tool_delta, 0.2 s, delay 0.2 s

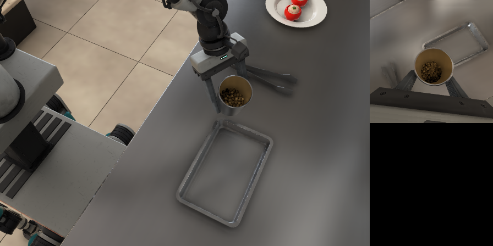R 126 730 512, 29 93 -21, -86 15 -48, 76. Camera 854, 1 86 52, 100 -1 0

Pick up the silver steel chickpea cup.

R524509509503490516490
